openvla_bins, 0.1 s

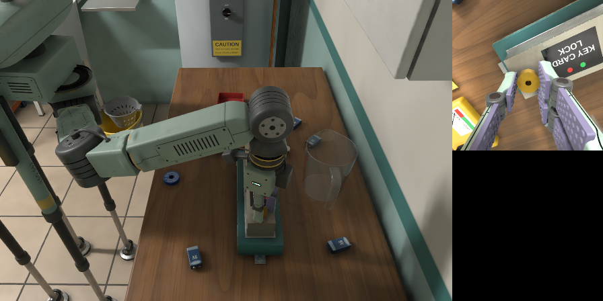R 74 122 720, 1 73 68, 45 -61 65, 23. Base. Camera 702, -2 -73 -68

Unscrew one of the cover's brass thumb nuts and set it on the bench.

128 128 127 128 121 122 42 128 128 128
